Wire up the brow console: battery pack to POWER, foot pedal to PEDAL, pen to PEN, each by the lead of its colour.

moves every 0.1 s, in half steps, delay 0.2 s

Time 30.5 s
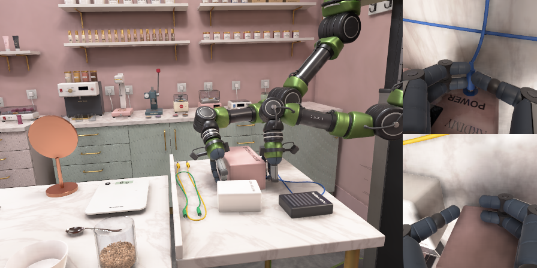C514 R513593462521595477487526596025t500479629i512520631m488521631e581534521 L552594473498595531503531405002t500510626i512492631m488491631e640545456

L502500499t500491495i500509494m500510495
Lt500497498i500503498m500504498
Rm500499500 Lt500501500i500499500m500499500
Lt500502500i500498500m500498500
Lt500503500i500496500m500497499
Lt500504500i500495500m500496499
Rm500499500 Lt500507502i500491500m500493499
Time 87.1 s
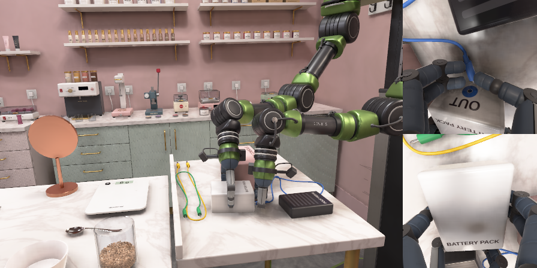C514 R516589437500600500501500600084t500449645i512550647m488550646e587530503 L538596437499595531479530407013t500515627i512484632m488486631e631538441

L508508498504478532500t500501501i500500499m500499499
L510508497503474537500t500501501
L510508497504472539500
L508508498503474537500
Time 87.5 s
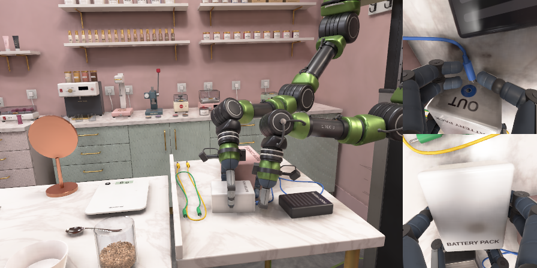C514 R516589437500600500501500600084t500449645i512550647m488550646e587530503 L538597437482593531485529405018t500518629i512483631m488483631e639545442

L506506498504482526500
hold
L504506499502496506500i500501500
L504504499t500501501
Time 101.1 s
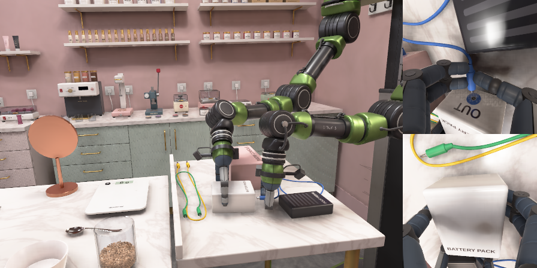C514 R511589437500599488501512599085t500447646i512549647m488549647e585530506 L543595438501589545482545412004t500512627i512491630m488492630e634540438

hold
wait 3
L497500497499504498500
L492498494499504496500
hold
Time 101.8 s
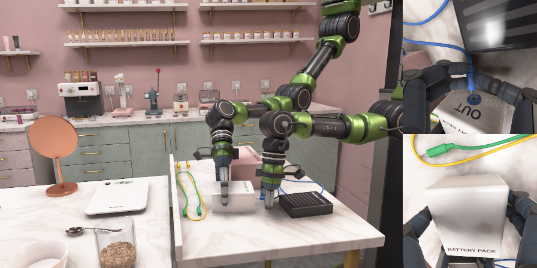C514 R511589437500599488501512599085t500447645i512549647m488549647e585530506 L543595438501589545482545412004t500512627i512491630m488492630e633540438

L496498495499502498500
hold
hold
L504500499
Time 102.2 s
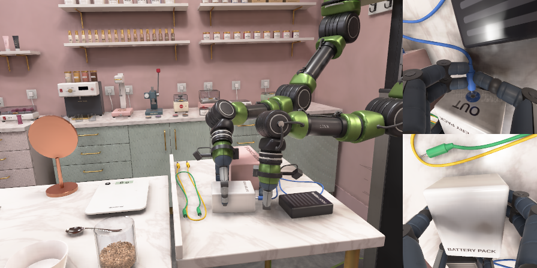C514 R511589437500599488501512599085t500447645i512549647m488549647e585530506 L542595437503589545481545413004t500512627i512491630m488492630e631538438

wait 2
L502500499
L499502498
L496502499
L496502499
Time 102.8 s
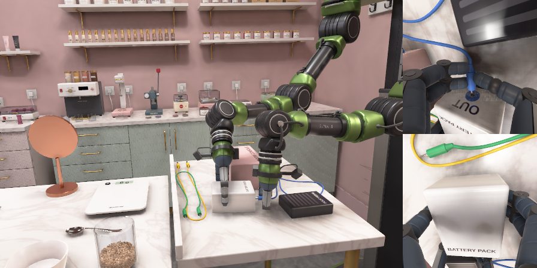C514 R511589437500599488501512599085t500447645i512549647m488549647e585530506 L541595437503589545481544413004t500512627i512491630m488492630e631538438

L496500499
L496500499
hold
hold
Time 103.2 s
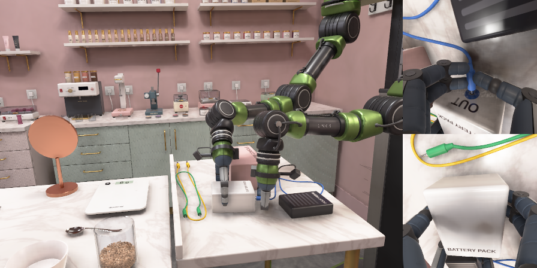C514 R511589437500599488501512599085t500447645i512549647m488549647e585530506 L540595437503589545481545413004t500512627i512491630m488492630e630537438

hold
L502498499
hold
hold
hold
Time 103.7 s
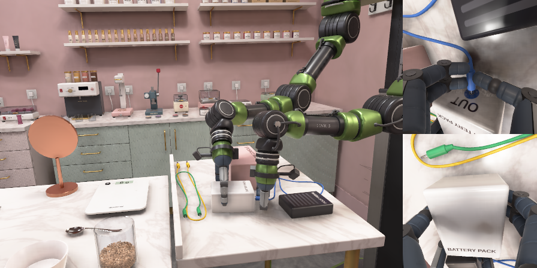C514 R511589437500599488501512599085t500447645i512549647m488549647e585530506 L540595437503589545481544413004t500512627i512491630m488492630e629536438

hold
hold
hold
L499498498
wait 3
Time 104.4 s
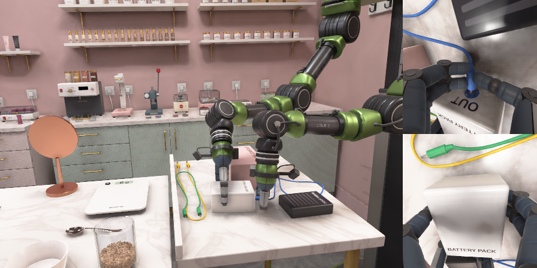C514 R511589437500599488501512599085t500447645i512549647m488549647e585530506 L540595437503589545481545413004t500512627i512491630m488491631e629536437

L500498500501498504500
R505504503 L497496499502498508500
L497494499503496510500
L496492499504496511500
hold
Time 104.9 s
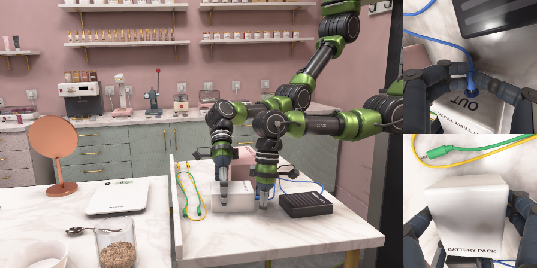C514 R511589437500599488501512599085t500447645i512549647m488549647e585530506 L539594437501589546481545413003t500511627i512491630m488492630e630537437

L497496499
hold
R506504500500500500500
hold
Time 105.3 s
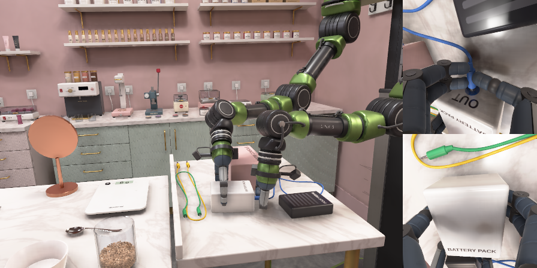C514 R511589437500599488501512599085t500447645i512549647m488549647e585530506 L539594437497588547481545413003t500511627i512491630m488492631e632538437

hold
L497496499
R507506502 L493496498
hold
L491494499
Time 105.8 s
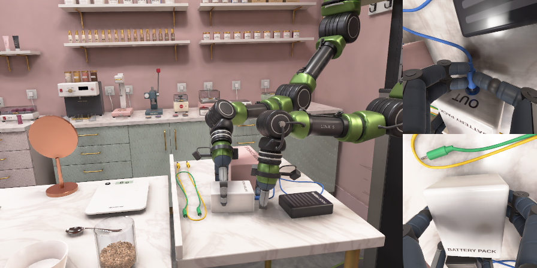C514 R511589437500599488502512599085t500448645i512549647m488549647e585530506 L539594437497588547481545413003t500511627i512491630m488492631e631538437

hold
hold
hold
L493494498
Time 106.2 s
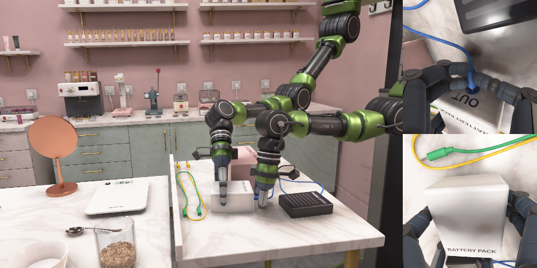C514 R510589437499599488502512599085t500447645i512549647m488549647e585530506 L538594437497588547481545413003t500511627i512491630m488492631e631538437

R511508501 L491494499
L489494497i500508496m500508495
L489494497
L489494497
hold
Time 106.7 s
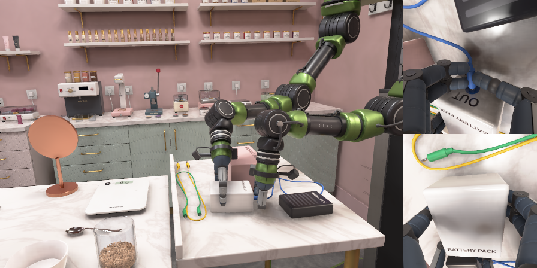C514 R510589437499599488502512599085t500447645i512549647m488549647e584530506 L538594437498588547481545413003t500511627i512491630m488492631e630537437

hold
hold
hold
R515510501 L491494499
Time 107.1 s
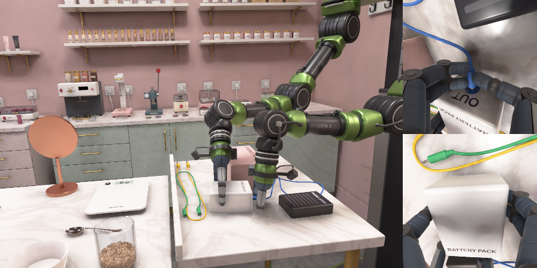C514 R510589437499599488502512599085t500447645i512549647m488549647e584529506 L537594437498588547481545413003t500511627i512491630m488492631e630537437

L489492499
L485492499
R517512501t500534496i500471496m500470496 L483492499
R517512501
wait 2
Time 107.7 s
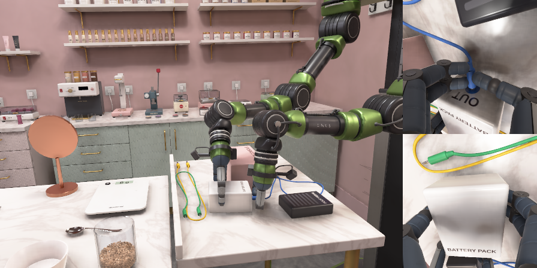C514 R509589437499599488502512599085t500448645i512549647m488549647e584529506 L536594437498588547481545413003t500511627i512491631m488492631e628535437

hold
L491492499
L489492499
hold
L489494499
R517508501 L497496499
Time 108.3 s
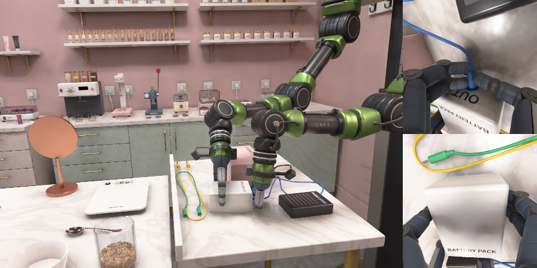C514 R510589437499599488502512599085t500447645i512549647m488549646e584529506 L536594437498588547481545413003t500511627i512491631m488492631e628535437

R517506501 L506496498
R517504501 L514498498
R517502501 L518500498
R513500502 L516500497
L514500498
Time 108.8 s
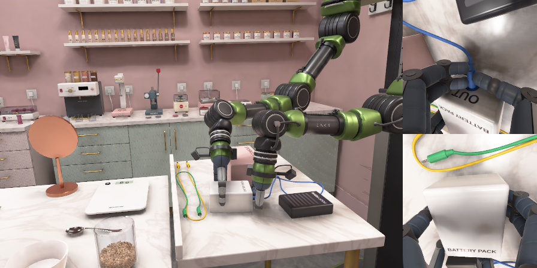C514 R510589437500599488502512599085t500448645i512549647m488549647e585530506 L537594437497588546480545413003t500511627i512491630m488492631e630537437

hold
hold
hold
hold
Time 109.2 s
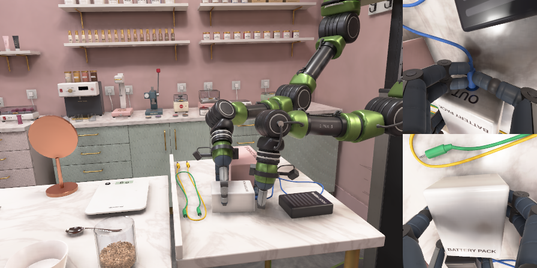C514 R511589437500599488502512599085t500448645i512549647m488549647e585530506 L538594437497588546480545413003t500511627i512491630m488492631e631538437

Rt500526498i500478498m500477498 Lt500494497i500506497m500506496
Rt500509500i500492500m500492500 Lt500498499i500502499m500502499
Rt500499500i500501500m500501500 Lt500501500i500499500m500499500
Rt500498500i500502500m500502500 Lt500502500i500498500m500498500
Rt500498500i500504500m500504500 Lt500504500i500496500m500496500
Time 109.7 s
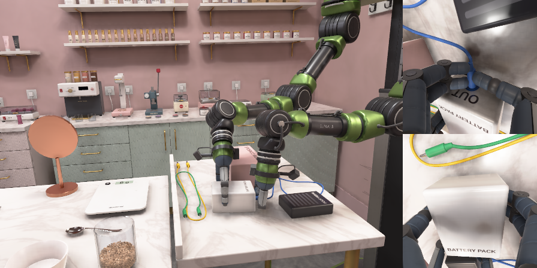C514 R512589437500599488501512599089t500444645i512550647m488550647e585530506 L538594437497589546480545413004t500512628i512491631m488492631e631538437

Rt500498500i500504500m500504500 Lt500504500i500495500m500495500
Rt500491501i500512500m500512500 Lt500509501i500491500m500490500
Rt500489501i500511500m500511500 Lt500506501
Lt500503501
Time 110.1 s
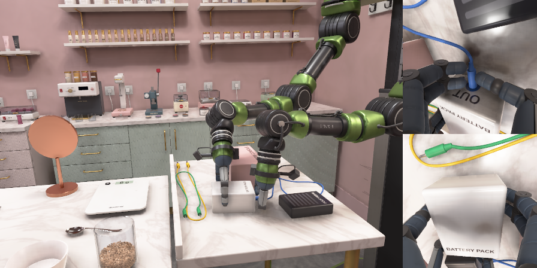C514 R511589438500599488501512599104t500437645i512558647m488558647e585530507 L538594437497589546480545413018t500519628i512484630m488484631e631538437

Rt500499500
Lt500500501
Rt500503500 Li500499500
L503498497
L506488492
R503496497 L510474484
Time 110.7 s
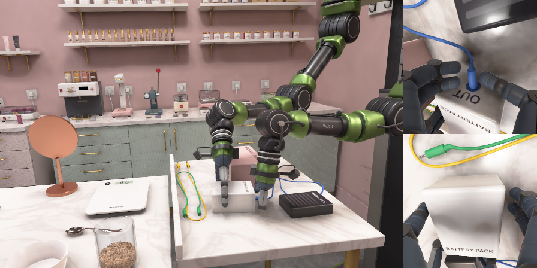C514 R511589438500599488501512599112t500435645i512563647m488563647e585531507 L538594437497589546480545413024t500521629i512480631m488480631e631538437

R504478499 L510466480
R503456501 L510464480
R503442503 L508474485
R501440504
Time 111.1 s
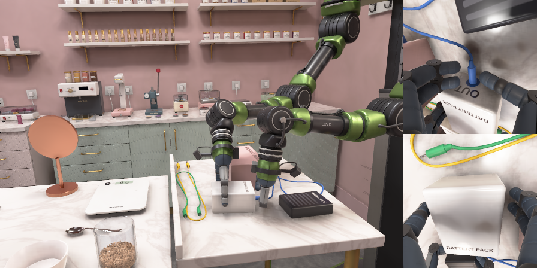C514 R512586438500599488501512599111t500435646i512563647m488563647e585531507 L539589435497589546480545413024t500521630i512480631m488480631e632538436

R503456501 L505494494
L503498497
R502490499
hold
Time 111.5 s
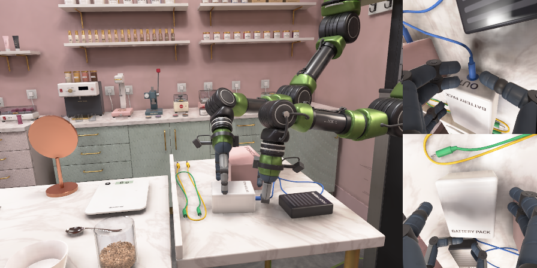C514 R511579438500599488501512599111t500435646i512563647m488563647e585531507 L539587434497589546480545413024t500521630i512480631m488480631e632538436

hold
hold
R509482510501504502500t500504500i500496500m500496500 L509496501499498503500
R516460522501508504500t500512500i500488500m500488500 L513492502498500507500
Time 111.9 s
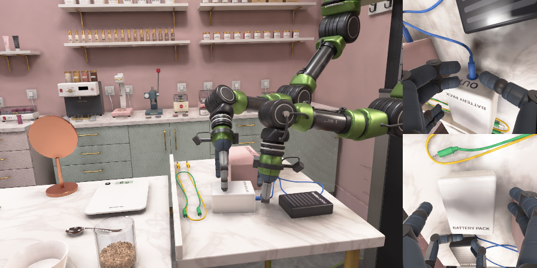C514 R511578438500599488501512599111t500435646i512563647m488563647e585531507 L539587434497589546480545413024t500521629i512480631m488480631e632538436

R527428546504518505500t500512500i500488500m500488500 L521486506499500511500
R537408570508528504500t500512500i500488500m500488500 L528478508499500515500
R540410592510540499500t500512498i500488497m500488497 L537470509498500520500
R539428609511548496500t500512494i500488494m500488494 L546462513497500524500
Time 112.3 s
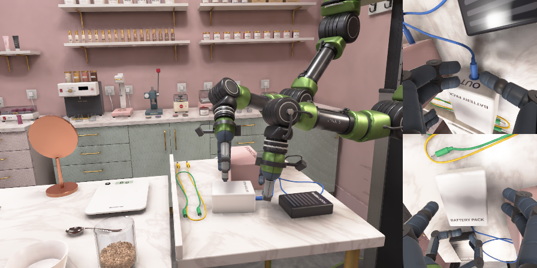C514 R515567446496599490511510599083t500449646i512549647m488549647e590536510 L542584435491589545478543412024t500521630i512480631m488480631e636542437

R536456633510556493500t500513488i500487487m500487487 L553454515496500528500
R534482653512564492500t500513486i500488487m500488487 L558448517495502531500
R533504670512568490500t500511490i500489491m500489491 L560446519496502533500
R533518676512568490500t500511495i500490496m500490496 L562446518495502531500
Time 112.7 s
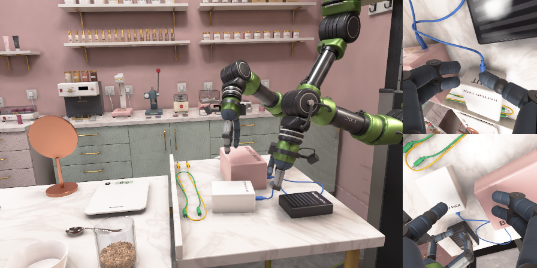C514 R519560464497600495536506593052t500464635i512534635m488534635e596544518 L548578437480588543473537411024t500521630i512480631m488480631e648550439

R529528671510564491500t500509498i500491498m500491498 L558450517496500528500
R528530659510560493500i500494499m500494499 L552454513497500524500
R522528629508548493500t500501499i500499499m500499499 L541464510497500518500
R518522597509536495500t500506497i500496498m500496498 L532474507498502513500
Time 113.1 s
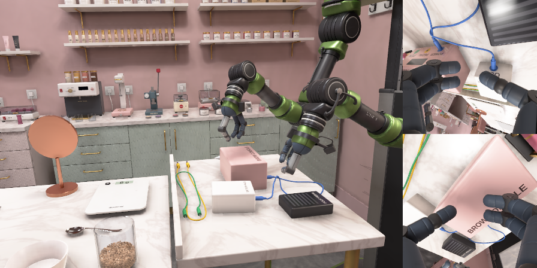C514 R524563491501600500567499575030t500476630i512523631m488523631e604552529 L557569440466584541467530411024t500521630i512480631m488480631e661556442

R511514560505522496500t500503500i500497500m500497500 L520484504
Rt500506498i500495499m500495499
Rt500500501i500499501m500499501
R503502501502502499500t500499501
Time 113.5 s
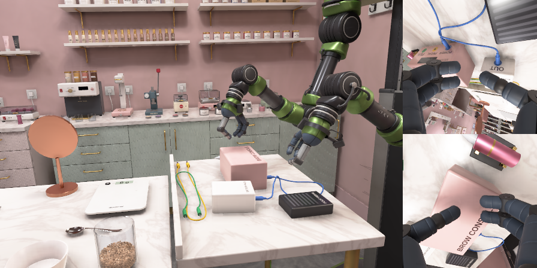C514 R526566504504600502578496563021t500481628i512519630m488519630e609554534 L560566441461583540464527411024t500521630i512480631m488480631e665557443

L503502497
hold
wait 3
L501504497
hold
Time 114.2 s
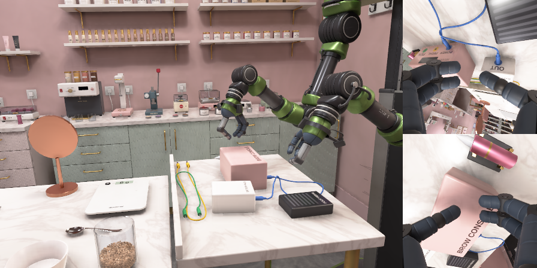C514 R526566504504600503578495562023t500479629i512520630m488520630e608554534 L561566441461583541464527411024t500521630i512480631m488480631e665557443

hold
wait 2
L503502497 B499495498
B497486494
B494475489
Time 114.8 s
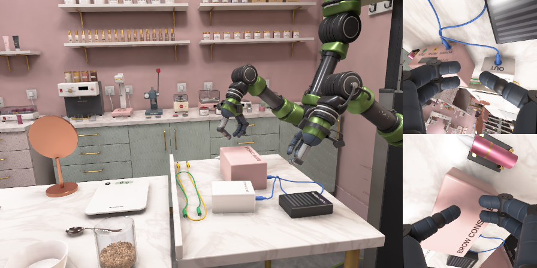C514 R526566504504600503578495562023t500479629i512520630m488520630e608554535 L560566441461583541464527411024t500521630i512480631m488480631e665557444

L500500506500500500500 B492466485
B490458482
B489451479
B488445476
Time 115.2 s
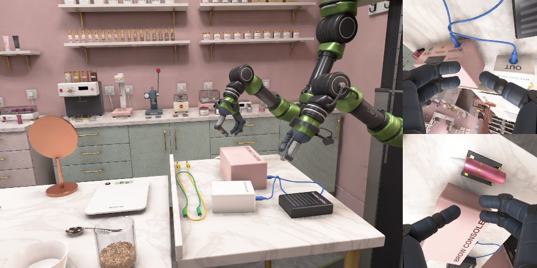C514 R523566521504600503580495559023t500479629i512520630m488520630e607554552 L555566456463583542461527412024t500521630i512480631m488480631e659557458

B487441475
B485440474
B484441475
B483442478
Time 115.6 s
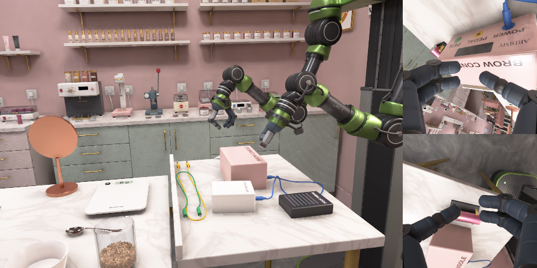C514 R519566562504600503585495552023t500479629i512520630m488520630e604554583 L545566495466582546454528416024t500521630i512480631m488480631e649557485

B484445478
B488450477
B491456479
B493464483
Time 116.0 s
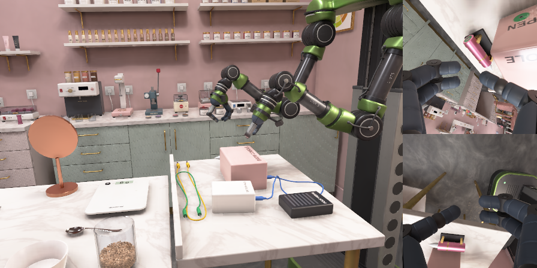C514 R518566594505600503588495547023t500479629i512520630m488520630e604554613 L540567525469583547449528419024t500521630i512480631m488480631e642557513

B495473487
B498483492
B500492497
B501496503
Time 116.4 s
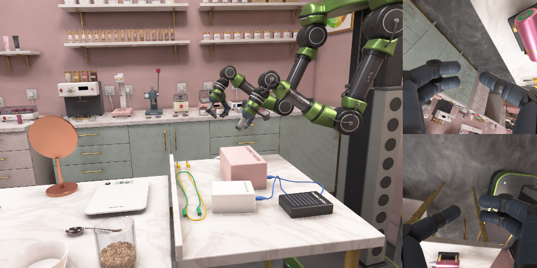C514 R519566617505600502590495543023t500479629i512520630m488520630e606554629 L538566547471583548445527421024t500521630i512480631m488480631e639557527

B503493510
B505487519
B507480527
B509474535
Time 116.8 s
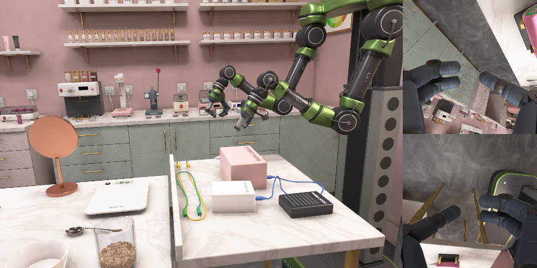C514 R517566615505600503589495545023t500479629i512520630m488520630e602554630 L537566546470582548447528420024t500521630i512480631m488480631e639557529

B511469542
B513464549
B515460556
B517456562
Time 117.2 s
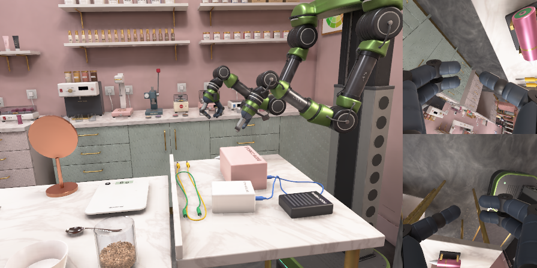C514 R507566609504600503584495554023t500479629i512520630m488520630e589554632 L535566542465583544456527415024t500521630i512480631m488480631e638557537

B519453567
B520450572
B522447576
B523444578
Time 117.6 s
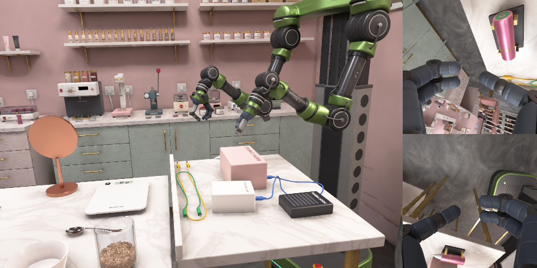C514 R493566593504600504572495569023t500479629i512520630m488520630e568554631 L533566532457583537473527408024t500521630i512480631m488480631e635557547

B524442581
B524442583
B524442583
B524442583
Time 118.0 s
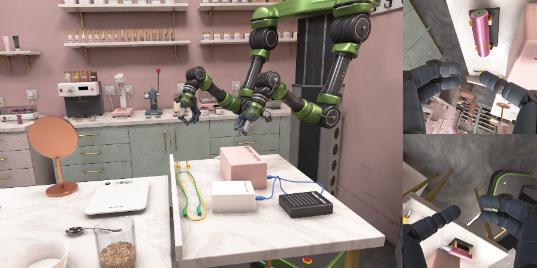C514 R479566570503600504553495585023t500479629i512520630m488520630e543554625 L533566521450583526496527404024t500521630i512480631m488480631e628557560

B524442582
B523443580
B522445577
B521448574
